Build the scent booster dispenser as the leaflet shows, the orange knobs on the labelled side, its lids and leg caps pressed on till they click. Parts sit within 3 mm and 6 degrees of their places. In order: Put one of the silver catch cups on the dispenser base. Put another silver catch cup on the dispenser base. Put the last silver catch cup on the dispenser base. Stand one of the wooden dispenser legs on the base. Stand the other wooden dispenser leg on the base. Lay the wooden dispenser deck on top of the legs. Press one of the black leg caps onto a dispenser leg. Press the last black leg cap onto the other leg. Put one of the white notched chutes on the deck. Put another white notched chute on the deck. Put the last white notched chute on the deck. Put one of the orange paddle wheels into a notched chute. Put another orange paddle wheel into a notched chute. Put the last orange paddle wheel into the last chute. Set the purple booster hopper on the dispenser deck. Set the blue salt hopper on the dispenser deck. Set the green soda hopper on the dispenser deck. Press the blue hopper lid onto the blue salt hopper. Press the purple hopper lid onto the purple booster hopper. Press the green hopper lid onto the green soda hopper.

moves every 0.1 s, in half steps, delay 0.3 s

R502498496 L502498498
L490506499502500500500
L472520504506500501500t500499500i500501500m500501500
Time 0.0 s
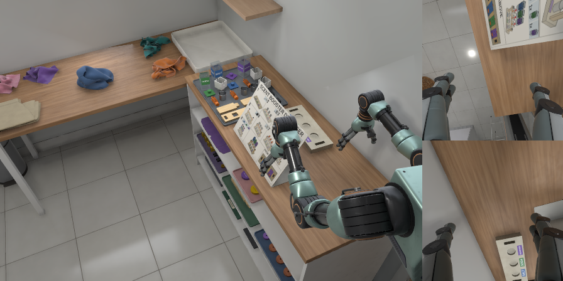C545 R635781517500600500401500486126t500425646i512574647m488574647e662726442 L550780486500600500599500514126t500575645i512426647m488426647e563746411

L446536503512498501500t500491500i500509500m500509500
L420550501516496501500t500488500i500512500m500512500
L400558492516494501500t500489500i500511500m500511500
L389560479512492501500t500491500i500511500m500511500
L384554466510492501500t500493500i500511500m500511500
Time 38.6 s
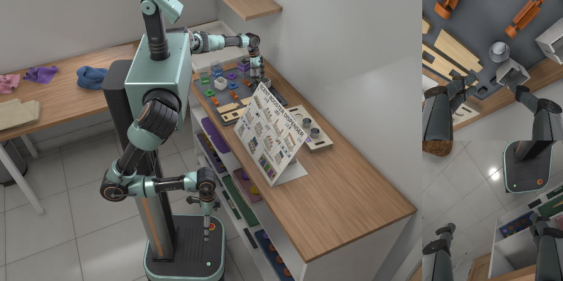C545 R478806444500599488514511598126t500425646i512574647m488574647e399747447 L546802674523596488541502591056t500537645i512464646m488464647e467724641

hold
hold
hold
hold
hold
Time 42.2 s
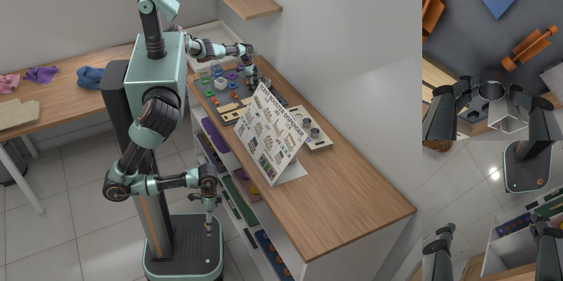C545 R480806447500599489510511599126t500425646i512574647m488574647e400747447 L542818678523597489537502593034t500526645i512475646m488475646e474730635

L526470408494486506500
L542478391497480508500
L558486390499474508500
L569492395498470506500
L575494400500468504500
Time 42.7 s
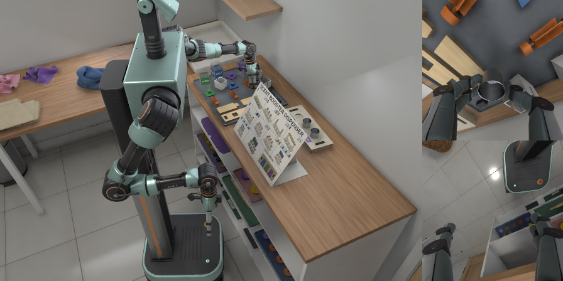C545 R480806447500599489510511599126t500425646i512574647m488574647e400747447 L545810666521597489531504595034t500526645i512475646m488475646e465733636

L575492402502468502500
L579486400504470500500
L581478404504470498500
L584476410504468496500
L588482418506468494500
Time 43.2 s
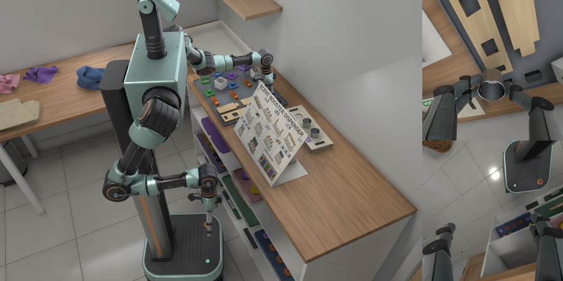C545 R480806447500599489510511599126t500425646i512574647m488574647e400747447 L563808639518598494504505600034t500526645i512475646m488475646e477742621

L589492426506470494500
L576502437504476494500
L555512454504484494500
L528518476
L505520492
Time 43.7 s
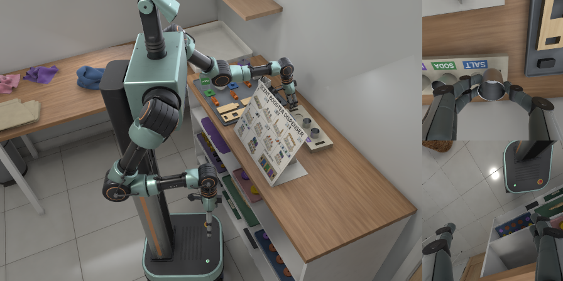C545 R480806447500599489510511599126t500425646i512574647m488574647e400747447 L587805616522598503476502597034t500526645i512475646m488475646e496741600

L496514500
hold
hold
hold
hold
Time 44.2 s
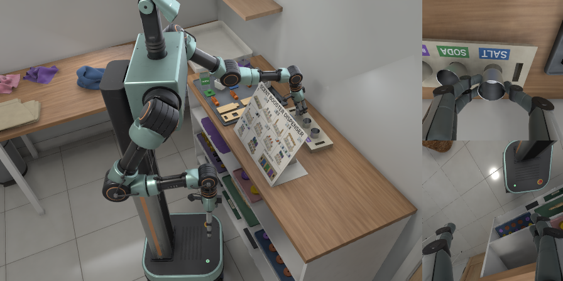C545 R480806447500599489510511599126t500425646i512574647m488574647e400747447 L595809610524597507469501595034t500526645i512475646m488475646e504736593

hold
hold
L498496502
hold
hold
hold
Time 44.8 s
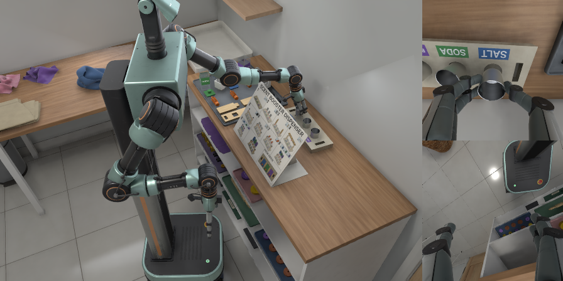C545 R480806447500599489510511599126t500425646i512574647m488574647e400747447 L595809610524597507469501595034t500526645i512475646m488475646e504736593

L498500498
L498504500500500502500
L498506500498500504500
L500506500
L498508498
L498506498
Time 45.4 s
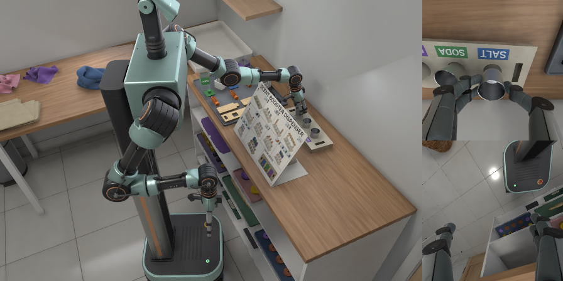C545 R480806447500599489510511599126t500425646i512574647m488574647e400747447 L595810611523597507469501595034t500526645i512475646m488475646e504735593

L498506500
L498508500
L496508500
L498506500
L498506500
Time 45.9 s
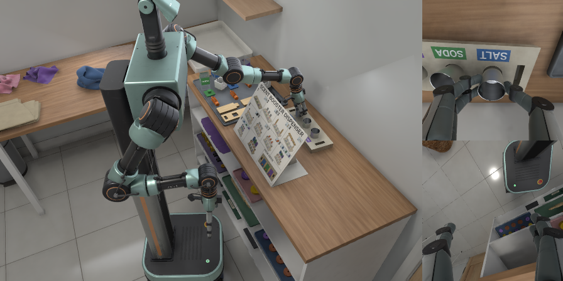C545 R480806447500599489510511599126t500425646i512574647m488574647e400747447 L595812611522597506469501595034t500526645i512475646m488475646e507733593

L498508498
hold
L496502500
L496502500
Li500511496m500509498
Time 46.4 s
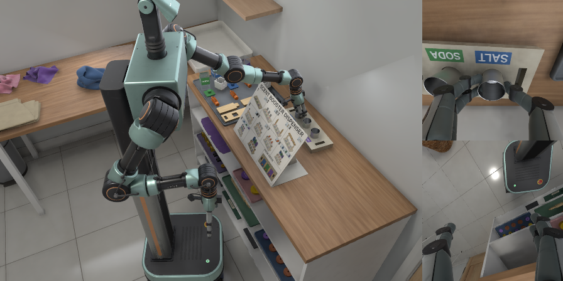C545 R480806447500599489510511599126t500425646i512574647m488574647e400747447 L595815611522597506469501595033t500526645i512475646m488475646e508731593

hold
Lt500494498i500505498m500505499
L496498500t500499500i500500501m500501500
Lt500502500i500498501m500498500
Lt500503500i500497501m500497500
Lt500504500i500496500m500496500
Lt500505500i500495500m500495500
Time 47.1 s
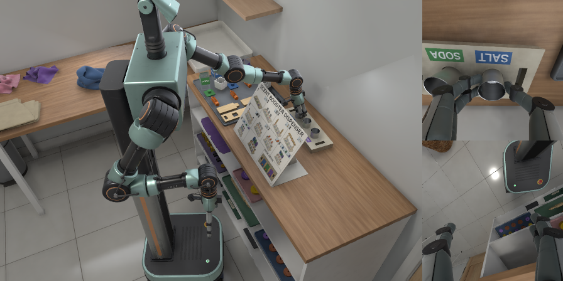C545 R480806447500599489510511599126t500425646i512574647m488574647e400747447 L595815610522597506469501595035t500527645i512474646m488474646e508731593

hold
hold
L496488500
L496478498
L490462499
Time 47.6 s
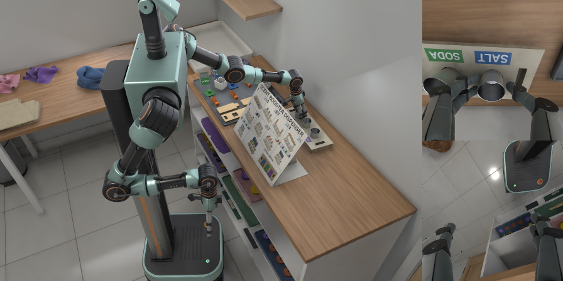C545 R480806447500599489510511599126t500425646i512574647m488574647e400747447 L595815611522597506469501595046t500532645i512469647m488469646e508731593

L480454505500498500500
L455468541496490506500
L433488581495482510500t500496500i500504500m500504500
L421506604493478513500i500505500m500505500
R498498502 L415514606493478515500t500496500i500505500
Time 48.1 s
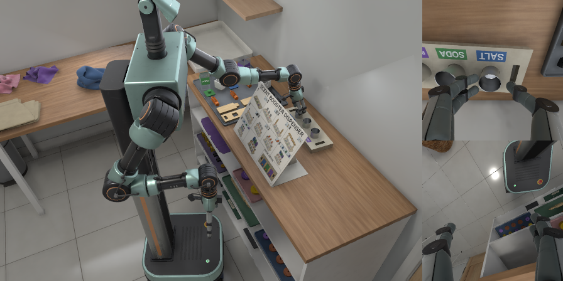C545 R480806447500599489510511599126t500425646i512574647m488574647e400747447 L592808612522597506468501595047t500533645i512468647m488468646e503737594

L415514604493478515500i500502500m500501500
L413508602493478513500t500494499i500505499m500504499
L413500598495478512500t500498500i500502500m500502500
L411496598495478512500t500494499i500506499m500505499
L424494584497480510500t500502501i500499501m500500501
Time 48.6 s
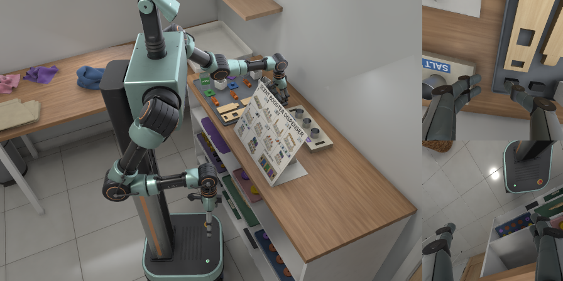C545 R480806447500599489510511599126t500425646i512574647m488574647e400747447 L571810638509600503449502586039t500528645i512473647m488472646e492739611

L440498562498486506500t500502501
L466510532498492504500
L487520509i500499500m500499500
L500514496
hold
